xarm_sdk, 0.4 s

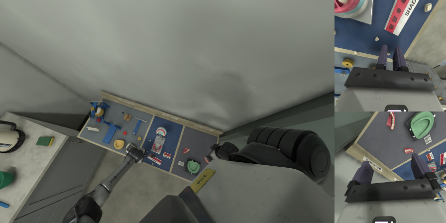R 20 -260 223, 0 0 -100, 0 100 0, 94. L 316 116 31, -6 -4 -100, -60 80 0, 17. Base. Camera 202 -36 961, 27 -23 -94, -65 -76 0
right.set_servo_cartesian([19.8, -260.2, 222.5, -180.0, 0.0, -180.0])
right.set_gripper_position(850)
left.set_servo_cartesian([316.5, 115.7, 31.1, 179.9, -4.0, -143.2])
left.set_gripper_position(158)
base.move(0.0, 0.0, 0.0)

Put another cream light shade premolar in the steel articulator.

right.set_servo_cartesian([19.8, -260.3, 222.6, -180.0, 0.0, -179.9])
left.set_servo_cartesian([317.2, 115.9, 16.6, 179.9, -4.0, -145.1])
base.move(-0.1, 0.0, 0.0)
